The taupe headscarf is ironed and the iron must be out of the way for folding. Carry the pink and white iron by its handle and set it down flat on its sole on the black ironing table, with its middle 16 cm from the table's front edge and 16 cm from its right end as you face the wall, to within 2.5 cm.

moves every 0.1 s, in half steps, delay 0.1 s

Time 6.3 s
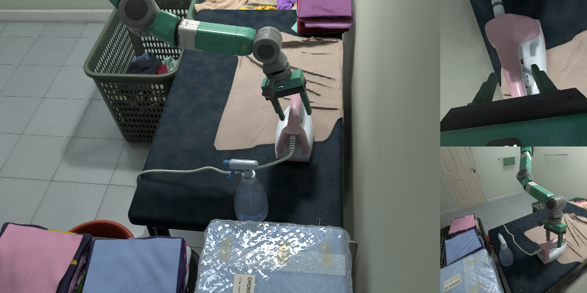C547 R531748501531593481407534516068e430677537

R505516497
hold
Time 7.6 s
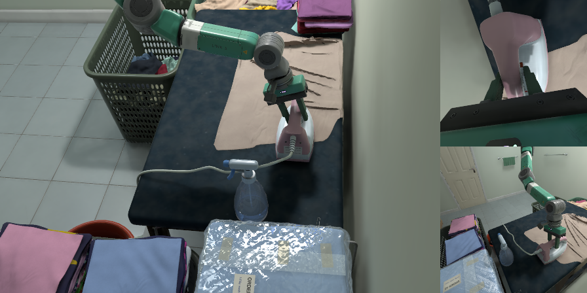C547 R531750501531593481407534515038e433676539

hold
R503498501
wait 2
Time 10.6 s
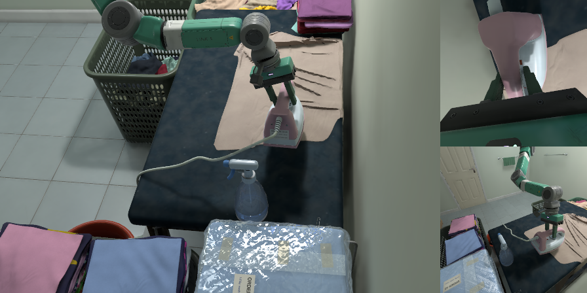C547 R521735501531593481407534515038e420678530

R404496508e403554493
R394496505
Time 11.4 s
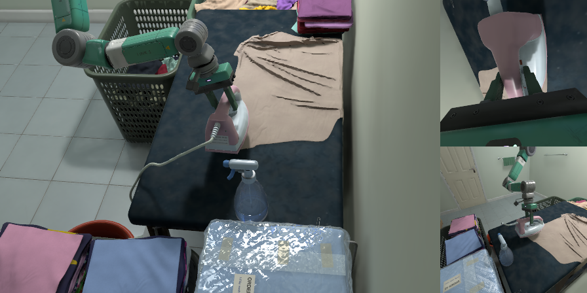C547 R480735499531593481407534515038e382695530

R412502424e438502506
R420504413
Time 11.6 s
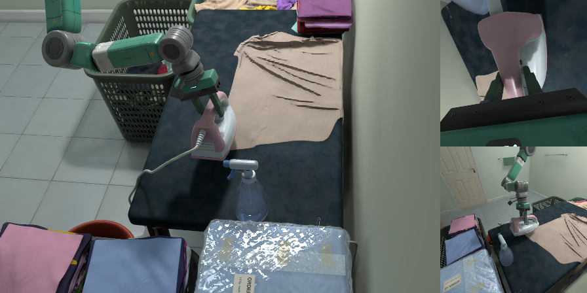C547 R471736493532593482407534515038e374696531

R432510407
R445516405
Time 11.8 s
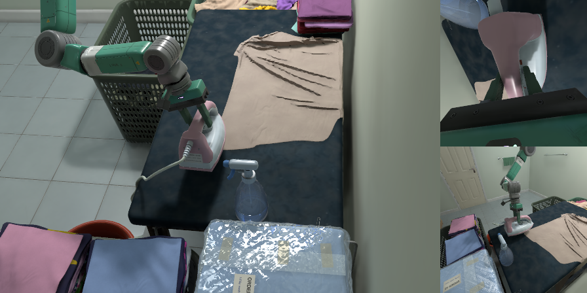C547 R464737484532593482407534515038e369696532

R459524411e494484485
R470532423
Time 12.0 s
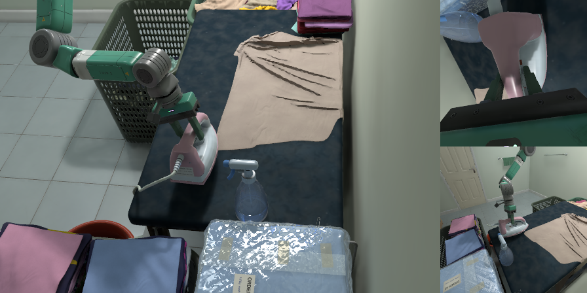C547 R458739475532593482407534515038e366694530

R483540448
R491542466
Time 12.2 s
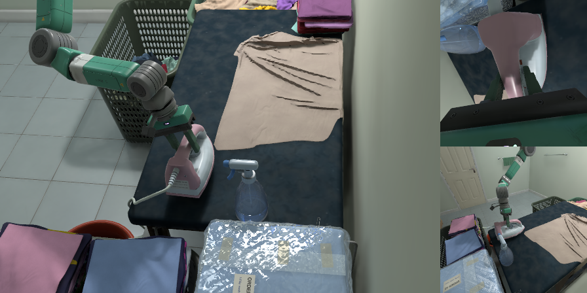C547 R456743468532593482407534515038e367693529

R497534486
R500526496
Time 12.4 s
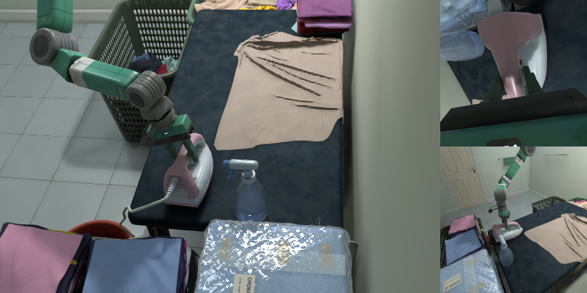C547 R455748465532593482407535515038e368693528

R501516502
R501510502
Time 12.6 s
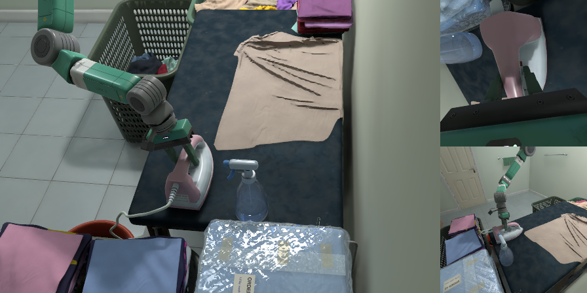C547 R455750465532593481407535516038e368693529

R502504504
hold
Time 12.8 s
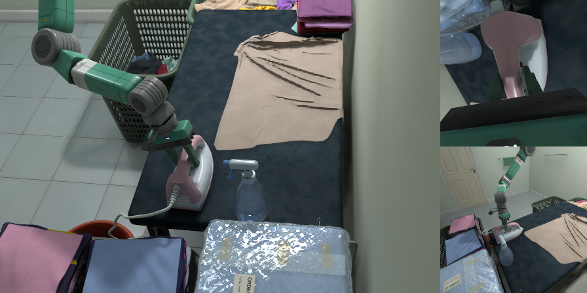C547 R455750465531593481407534516038e368693529

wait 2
R498496501500500500500
hold
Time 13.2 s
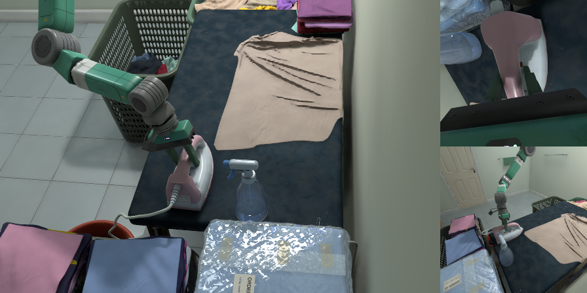C547 R455751465531593481407534515038e369693529

hold
hold
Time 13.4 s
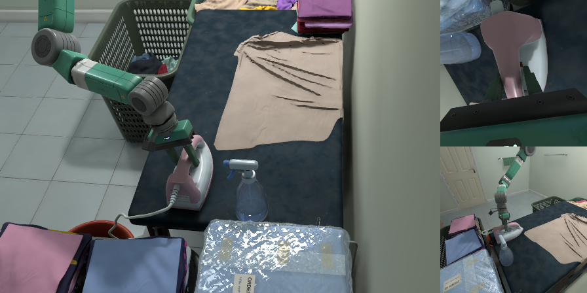C547 R455751465530593481407533515038e368693529

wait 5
R500500500500500500530
hold
